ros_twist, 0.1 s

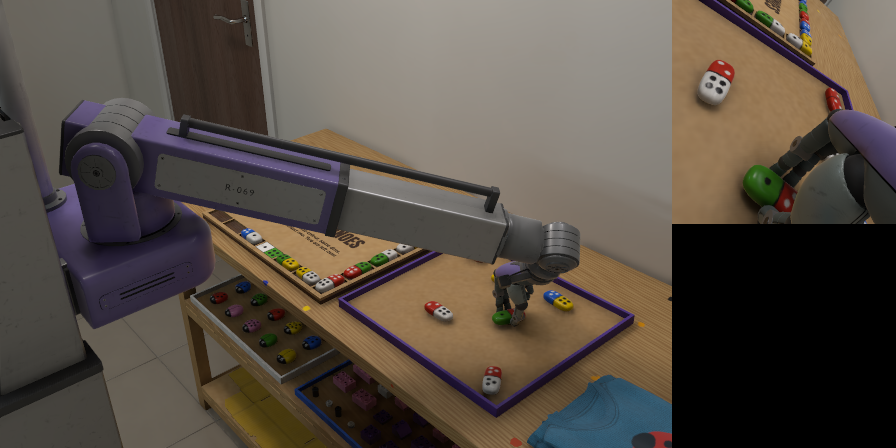R 602 -327 25, 0 0 -100, 32 95 0, 24, tips 15 26 122, 23 66 123, 7 65 123, -8 30 74, -17 31 64. Base. Camera -303 -1089 883, 50 72 -49, 80 -60 -6

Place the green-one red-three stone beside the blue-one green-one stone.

twist: {linear: {x: 0.009, y: 0.032, z: 0.118}, angular: {x: 0.00, y: 0.00, z: -0.18}}
gripper: {position: 0.009}
thumb: {thumb_x: 0.000, thumb_y: 0.000, thumb_z: 0.000}
index: {index_x: 0.000, index_y: 0.000, index_z: 0.000}
middle: {middle_x: -0.003, middle_y: -0.010, middle_z: -0.003}
ring: {ring_x: 0.001, ring_y: -0.005, ring_z: -0.018}
little: {little_x: 0.003, little_y: -0.001, little_z: -0.013}
cmd_vel: {linear: {x: 0.000, y: 0.000}, angular: {z: 0.00}}
